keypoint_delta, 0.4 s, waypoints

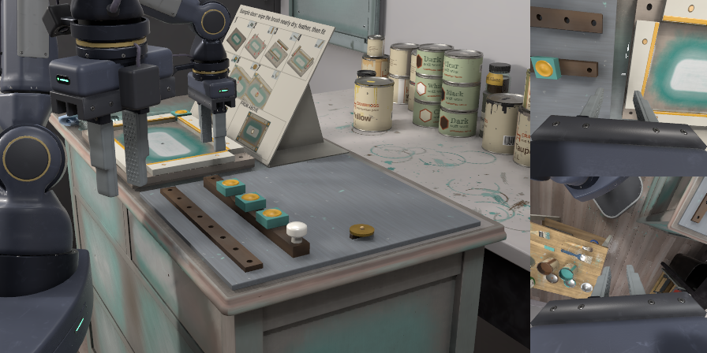R -141 243 657, -1 100 0, 62 1 78, 26. L -101 401 1284, 0 100 1, -46 -1 89, 50. Base. Camera 480, 0 35 94, 100 1 0

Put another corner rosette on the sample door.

R500500500500500500500500500 L538501367500501498500500498 B500500500
